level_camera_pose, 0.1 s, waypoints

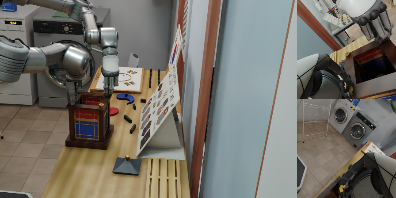R -270 647 1379, 0 100 -1, -21 1 98, 4, tips 17 39 133, 27 65 136, 6 53 130, -11 45 62. L -141 647 1492, 1 100 0, -21 0 98, 5, tips 17 -40 133, 27 -66 137, 6 -56 132, -11 -45 61. Base. Camera 842, 2 41 91, 100 -4 0
R433662595500600499479501598004t500500500i500500500m500500500r500500500 L465662623501600500479500598005t500500500i500500500m500500500r500500500 B500500500

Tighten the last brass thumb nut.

R432662595500600499487501599000t501522491i496485494m500505503r500500499 L464662623500600500488500599000t500486495i496514495m501497502r500498499
